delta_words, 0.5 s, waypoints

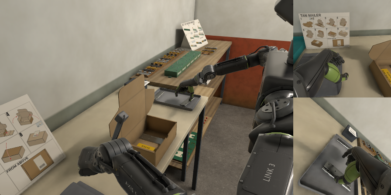R 211 602 1209, -15 99 7, -87 -16 46, 47, tips 13 4 123, 15 89 125, 6 44 74, -10 40 66, -22 39 59. L -143 481 525, 14 82 55, 97 -1 -24, 36, tips 15 -21 124, 21 -72 126, 4 -73 125, -12 -73 121, -27 -75 110. Base. Camera 638, -1 44 90, 100 2 0

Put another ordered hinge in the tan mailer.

R right 19 up 11 near 8 tipnear 4 tipright 8t501500500m500499500r500500500l500500500 L right 0t500499500i500500500m500499500r500500500l500500500 B500500500
